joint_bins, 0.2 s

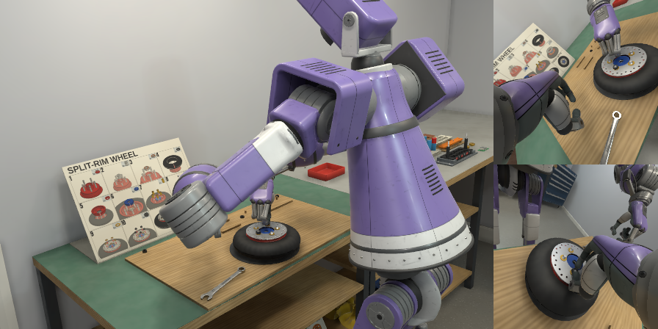R joints 61 26 -69 77 99 -75 -85, 378 -19 68, -9 10 -99, -53 83 13, 2, tips 17 34 106, 18 58 108, 6 43 71, -10 40 63. L joints 25 66 -39 129 39 -52 27, 357 196 122, 0 0 -100, -86 51 0, 9, tips 17 -30 106, 18 -64 108, 6 -43 74, -10 -40 66. Torso joints 516. Base. Camera -591 967 709, 69 -65 -31, -70 -71 -5

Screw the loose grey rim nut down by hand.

113 149 133 164 102 174 209 1 129 130 127 129 126 127 128 128 126 128 129 127 128 128 128 128 128 128 128 24 128 128 128 128 128 128 128 128 128 128 128 128 128 128 128 128
